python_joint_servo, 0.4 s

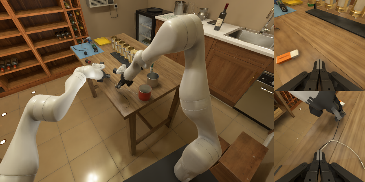R joints 5 34 8 99 -57 32 85, 664 -215 55, 44 37 -81, 64 -77 0, 0. L joints 32 72 4 30 -16 29 15, 854 -173 29, 61 -45 -65, -60 -80 0, 0. Camera 17 -37 650, 64 -32 -70, -45 -89 0
right.servo_j([0.089, 0.585, 0.138, 1.719, -0.988, 0.564, 1.488])
right.gripper.move(0.000)
left.servo_j([0.553, 1.252, 0.075, 0.531, -0.274, 0.513, 0.261])
left.gripper.move(0.000)

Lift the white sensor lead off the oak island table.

right.servo_j([0.261, 0.392, 0.204, 1.940, -0.942, 0.420, 1.256])
left.servo_j([0.553, 1.255, 0.076, 0.533, -0.273, 0.512, 0.262])
